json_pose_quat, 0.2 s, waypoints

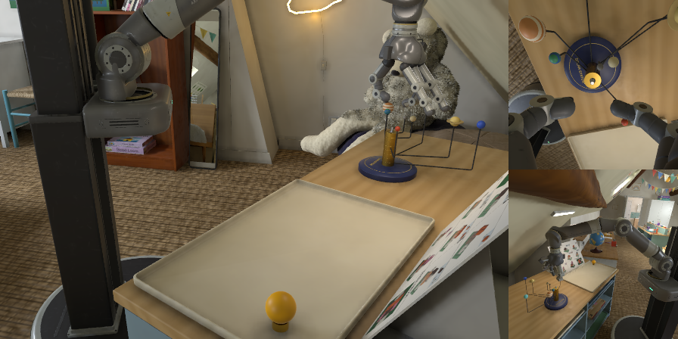R 762 -89 918, 0 0 -100, 48 -88 0, 42, tips 0 -34 158, 30 124 158, 0 32 160, -30 123 158. Base. Camera 238 -1188 1207, 12 92 -38, 99 -13 0
{"arm": {"position": [0.762, -0.089, 0.918], "rotation": [0.001, -0.969, -0.245, -0.001], "gripper": 0.042, "thumb": [0.000, -0.034, 0.158], "index": [0.030, 0.124, 0.158], "middle": [0.000, 0.032, 0.160], "ring": [-0.030, 0.123, 0.158]}, "base": [0.000, 0.000, 0.000]}

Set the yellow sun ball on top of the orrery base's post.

{"arm": {"rotation": [0.002, -0.969, -0.246, 0.000], "thumb": [0.000, -0.034, 0.157], "index": [0.030, 0.125, 0.157], "middle": [0.000, 0.032, 0.161], "ring": [-0.030, 0.124, 0.157]}}
